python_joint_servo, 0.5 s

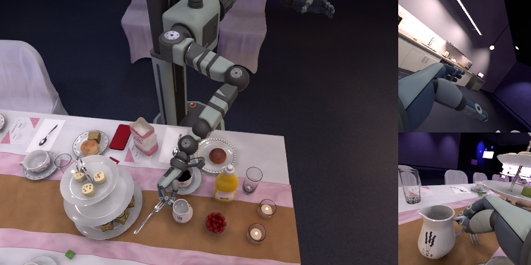R joints 90 1 -68 103 -4 16 136, 361 -688 68, 47 -53 -71, -56 -80 22, 0, tips 11 42 102, 18 42 105, 3 43 104, -11 38 102. L joints 144 60 42 125 -15 21 12, 519 100 416, 27 -96 6, -94 -28 -18, 81, tips 13 10 103, 18 -89 104, 3 -89 105, -11 -90 102. Torso joints 593. Camera 586 -920 867, -29 53 -80, 87 49 1
right.servo_j([1.563, 0.017, -1.188, 1.795, -0.066, 0.278, 2.379])
right.gripper.move(0.000)
right.move_thumb(0.011, 0.042, 0.102)
right.move_index(0.018, 0.042, 0.105)
right.move_middle(0.003, 0.043, 0.104)
right.move_ring(-0.011, 0.038, 0.102)
left.servo_j([2.509, 1.049, 0.737, 2.185, -0.260, 0.370, 0.211])
left.gripper.move(0.081)
left.move_thumb(0.013, 0.010, 0.103)
left.move_index(0.018, -0.089, 0.104)
left.move_middle(0.003, -0.089, 0.105)
left.move_ring(-0.011, -0.090, 0.102)
torso.move(0.593)

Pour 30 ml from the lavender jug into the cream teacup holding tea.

right.servo_j([1.609, 0.000, -1.201, 1.839, -0.048, 0.299, 2.402])
right.move_thumb(0.017, 0.063, 0.089)
right.move_index(0.016, 0.028, 0.097)
right.move_middle(0.004, 0.036, 0.100)
right.move_ring(-0.010, 0.035, 0.100)
